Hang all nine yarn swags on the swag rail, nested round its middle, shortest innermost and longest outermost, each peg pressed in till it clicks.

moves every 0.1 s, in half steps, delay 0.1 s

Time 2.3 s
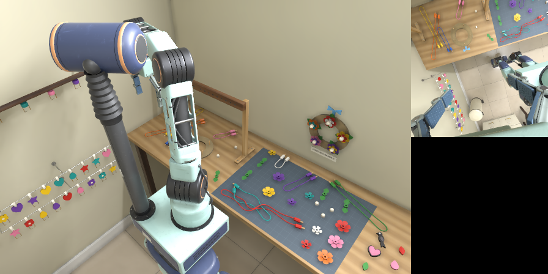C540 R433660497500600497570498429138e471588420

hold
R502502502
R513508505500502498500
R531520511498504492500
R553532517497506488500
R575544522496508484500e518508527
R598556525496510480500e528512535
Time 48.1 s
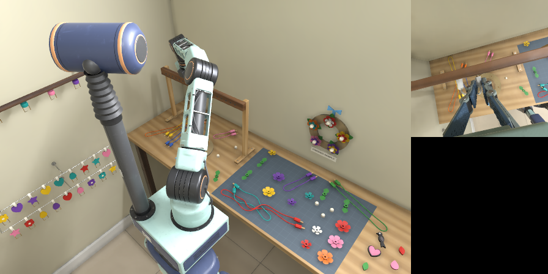C540 R474696568519595523573502432014e486620469

R508502510
R516502517
R521502522
R524502525
R522504524
hold
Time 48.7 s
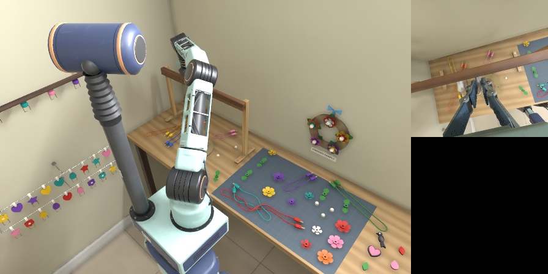C540 R475696570518596521573501432014e486623471

hold
hold
hold
R510502510
R500502502505500497510
R500502498503500497503
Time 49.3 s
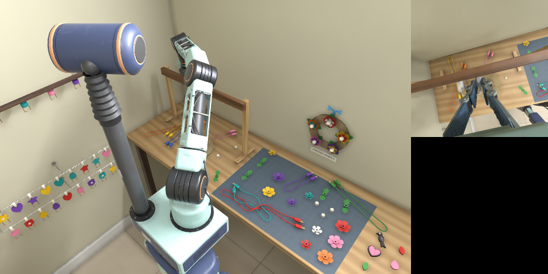C540 R475696570518596521573501431014e486621470

R500498498
R495482495
R488468490500500500504
R469464470502500500500
R451472447503502497500
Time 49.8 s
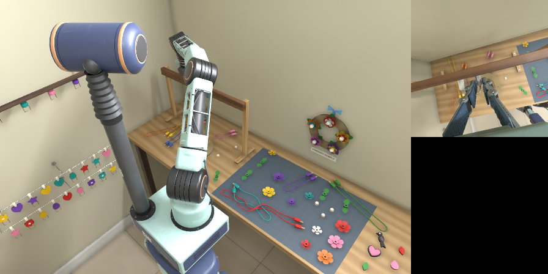C540 R473692568519596522573502431021e485617467

R450504423505506495500e490442447
R465544416506510492500e490448447
R501580438510514490500e488468466
R529598467513518487500e488492492
R553604498511518487500
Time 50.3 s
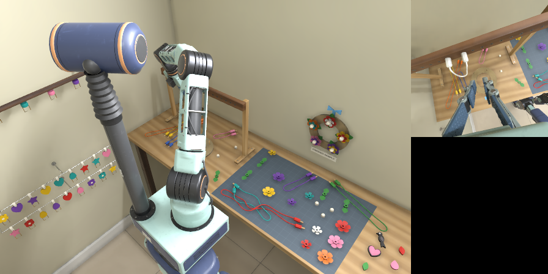C540 R466701550529592528567502425021e482606456

R566598520511516487500
R573596533511516487500
R572594537511516487500
R574594539513516487500
R574592539513516487500e496566554
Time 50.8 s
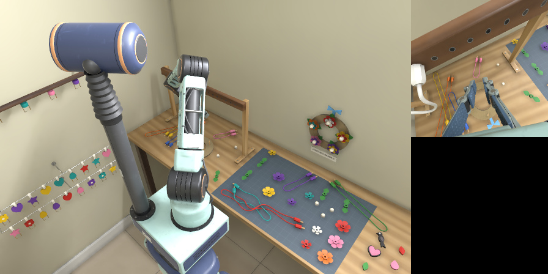C540 R484727557544584532555503416021e479619469

R574592539513514487500
R575594541514514489500
R573590541514514489500
R572586539512514489500
R563572533510510490500
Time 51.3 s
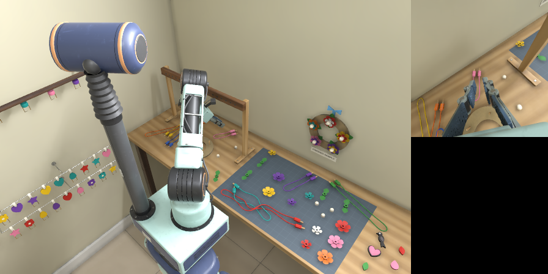C540 R504752567557574534543508410021e478641483

R550556530507506494500
R543544529505502497500
R543540527
R536534523
R527524519
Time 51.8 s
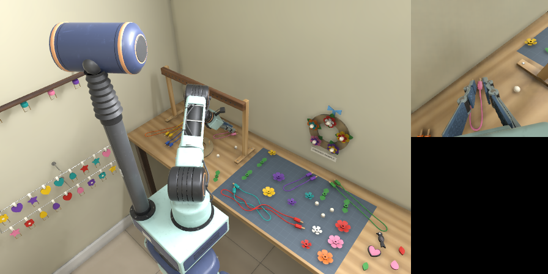C540 R517766575562571535540510409021e480657487

R515512511
hold
hold
hold
hold
R494504499500512500500
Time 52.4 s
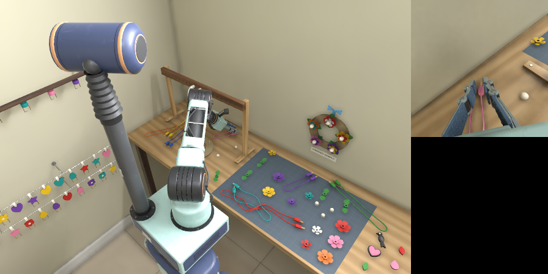C540 R519769577561571535540510409021e481659488

R490508500500524500500
R488514501500528500500
R491514498500524498500
R491518498500514500500
R496520501
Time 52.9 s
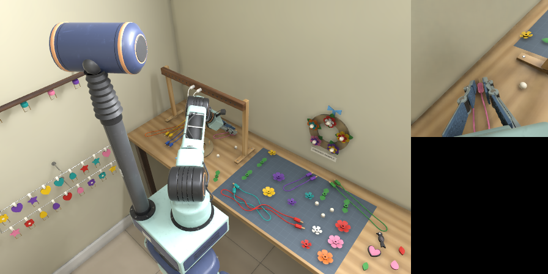C540 R517771577567570524523510403021e478669489

R502514502
hold
hold
hold
hold
R500502500
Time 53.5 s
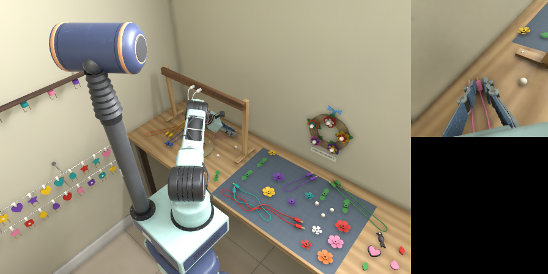C540 R517774577567570522521511403021e477673490

R500504500
R498506502
R498508500
R500510500
R500508500
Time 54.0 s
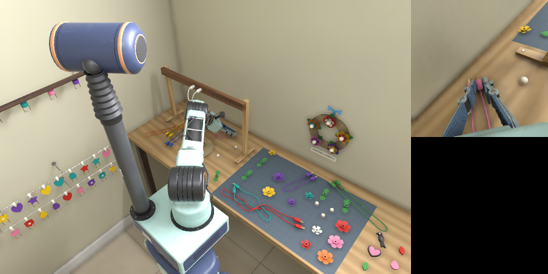C540 R517775577567570522521511403021e477675490

R500506502
R500506500
R500500500
hold
hold
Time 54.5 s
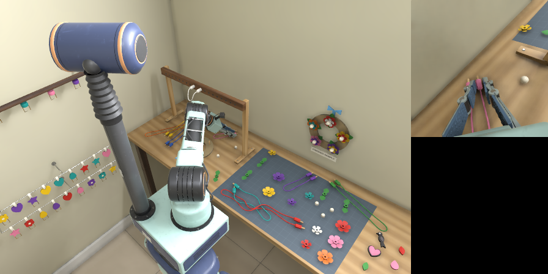C540 R517776577567570522521510403021e477676490

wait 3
R498502500500502500500
R498504500500502500479
R496506501
R497506503
hold
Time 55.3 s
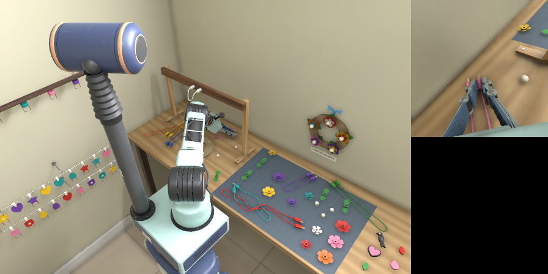C540 R516776577568570522520510403015e476677490

hold
R488498490
R477486479500500498500
R472462474495500487500
R472436474490502474500
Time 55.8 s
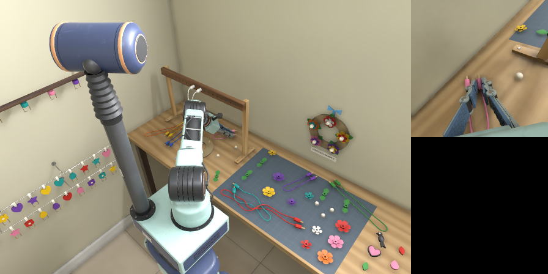C540 R513773574570568522521509403014e473671490

R475412479484504456500
R478394484481506445500
R471390480481506445500
R467398473486504454500
R469414470491504467500
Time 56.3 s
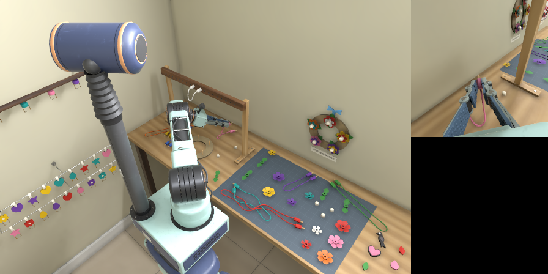C540 R505746568593535512518487402014e456672488

R473434471494504481500e478470493
R473444471495502489500
R473448471
R470450468500500498500
R470452468
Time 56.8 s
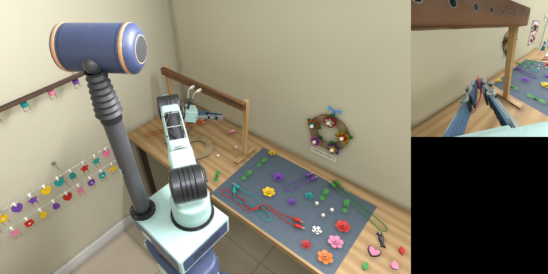C540 R497731560596526511516483403014e450658485

R470454468498498502500
R469452470
R469450470499498504500
R467450473499496506500
R463444473498492509500
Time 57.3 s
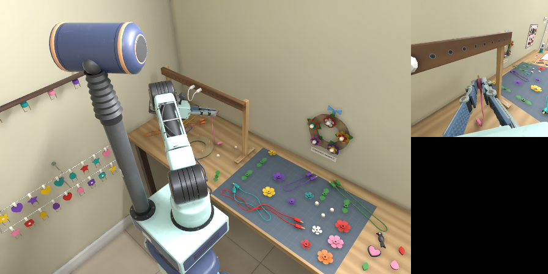C540 R489717552595529514520483404014e448640479

R460438476499486513500e511416459
R458432485498482517500
R454430494497476523500
R443438511496472528500
R430446528494470530500
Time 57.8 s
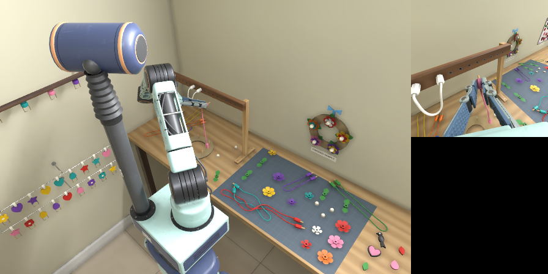C540 R476700549583546531541486410014e453616464

R417462551494468530500
R407476568494466530500
R408486582496466530500
R421492585498470527500
R458500577499478521500
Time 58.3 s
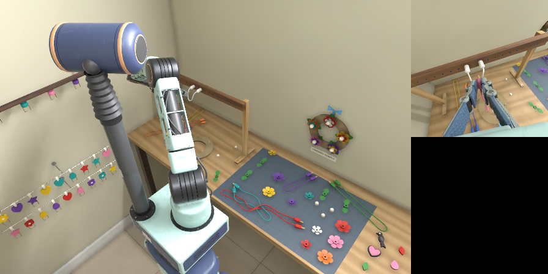C540 R453694567556567548568496426014e456614463

R494504563499486513500
R516506546501492506500
R523506530
R516504515
hold
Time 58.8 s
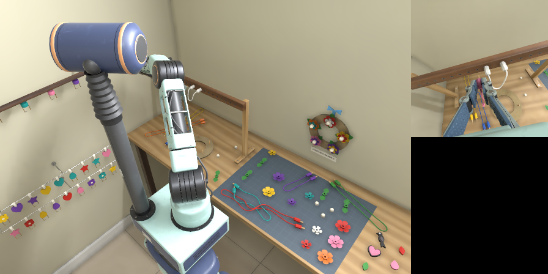C540 R455695577549571551572500431014e459617467

hold
R500500500
hold
hold
hold
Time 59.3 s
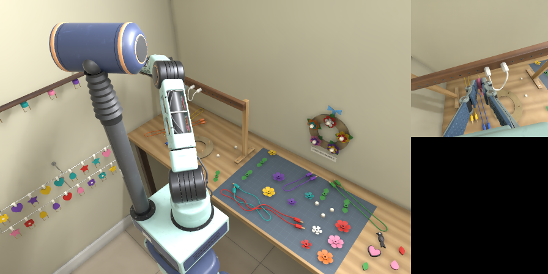C540 R455695578549571551572500431014e459618467

hold
hold
hold
hold
hold
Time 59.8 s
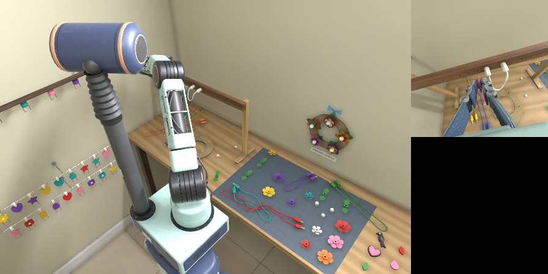C540 R455695578549571551572500431014e459618467

hold
hold
hold
hold
hold
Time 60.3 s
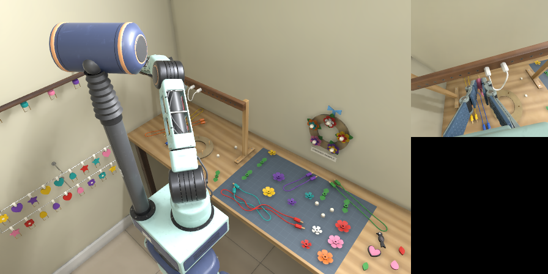C540 R455695578549571551572500431014e459618467

hold
hold
hold
hold
hold
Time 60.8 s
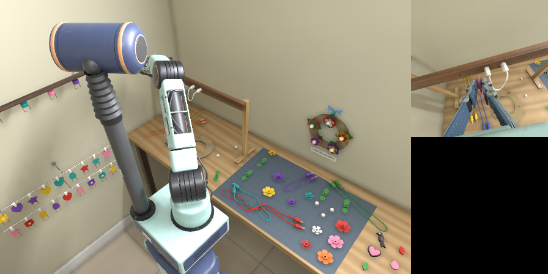C540 R455695578549571551572500431014e459618467

hold
hold
hold
hold
hold
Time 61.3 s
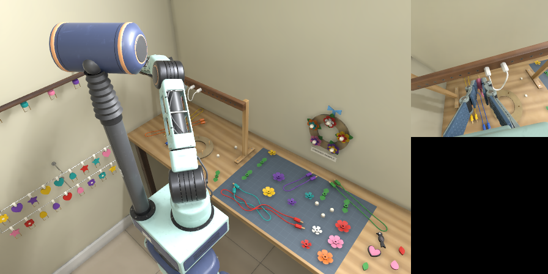C540 R455695578549571551572500431014e459618467

hold
hold
hold
hold
hold
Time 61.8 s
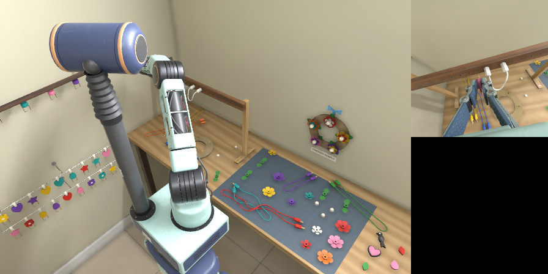C540 R455695578549571551572500431014e459618467

hold
hold
hold
hold
hold
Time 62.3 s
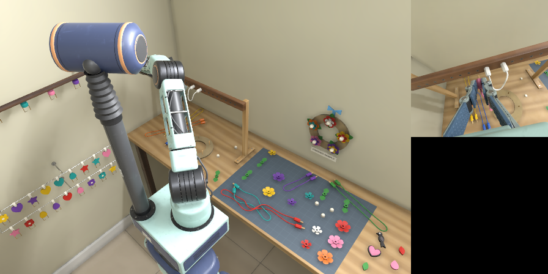C540 R455695578549571551572500431014e459618467

hold
hold
hold
hold
hold
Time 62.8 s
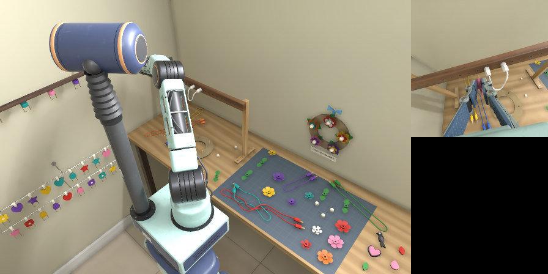C540 R455695578549571551572500431014e459618467

hold
hold
hold
hold
hold
